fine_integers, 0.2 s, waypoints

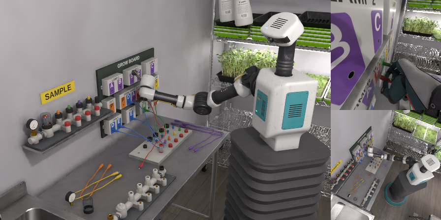R 435 -707 210, 37 -38 -85, -71 -70 0, 0, tips 17 36 106, 19 56 108, 7 45 63, -10 43 56, -22 41 51. Base. Camera 747 1162 975, -21 -89 -40, -97 23 0
43536,-70695,21012,26102,-10984,7493,0,1728,3562,10582,1883,5593,10819,674,4482,6297,-1029,4302,5589,-2218,4149,5091,0,0,0

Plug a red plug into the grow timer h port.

43720,-70772,21409,25985,-10996,7687,0,2056,5926,8971,2357,3279,9012,672,4577,6215,-1040,4311,5587,-2175,4146,5097,-5,-9,2
